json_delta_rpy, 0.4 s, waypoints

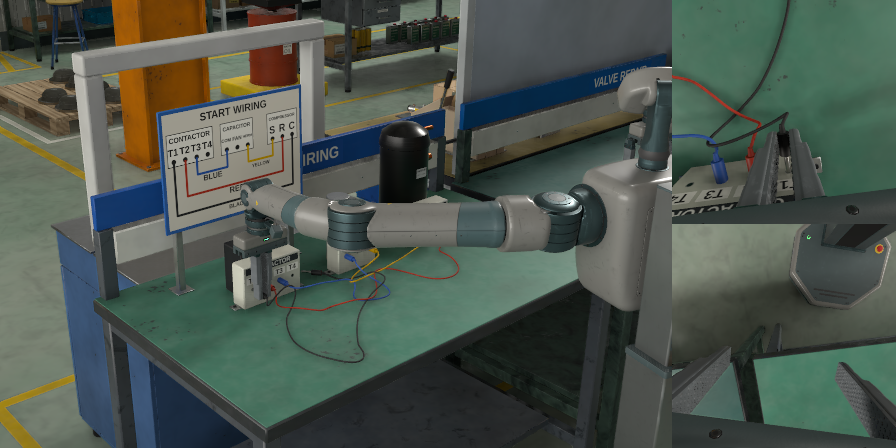R 343 -278 256, 0 0 -100, 0 100 0, 128. L 546 730 57, 0 0 -100, -27 96 0, 14. Base. Camera -1347 1407 1066, 84 -39 -38, -42 -91 0

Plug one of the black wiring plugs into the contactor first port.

{"right": {"position": {"x": 0.2, "y": 0.0, "z": -0.1}, "rotation": {"roll": 0.1, "pitch": 0.0, "yaw": 0.0}}, "left": {"position": {"x": 7.5, "y": 2.3, "z": -0.6}, "grip": 0.00}, "base": {"forward": 0.0, "left": -0.1, "turn_left": 0.0}}
